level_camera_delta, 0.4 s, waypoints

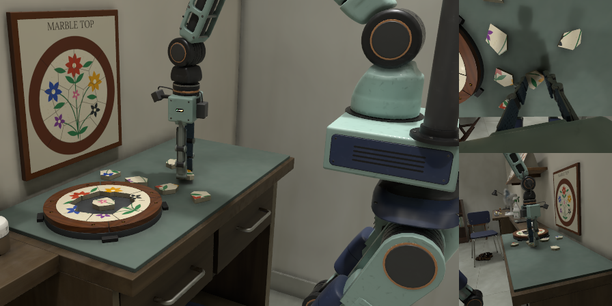R -95 419 1180, -1 100 1, 22 -1 98, 41. Base. Camera 468, 1 31 95, 100 -4 0

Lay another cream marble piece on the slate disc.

R500477500500500500494
